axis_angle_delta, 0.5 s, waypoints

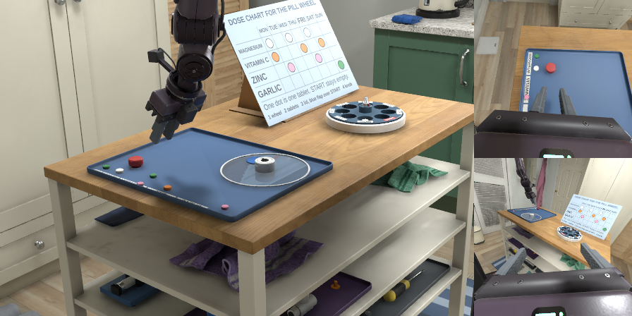R 356 -198 184, 9 97 -23, 96 -2 28, 110. L 190 655 92, 34 43 -84, 77 -64 -1, 25. Base. Camera -1182 375 564, 93 9 -36, 8 -100 -4

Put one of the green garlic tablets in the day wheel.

right position: 0.0 0.0 0.0
left position: -1.6 2.1 -3.5; rotation: 0.23 -0.24 0.94 6.1
base: 0.0 0.0 0.0
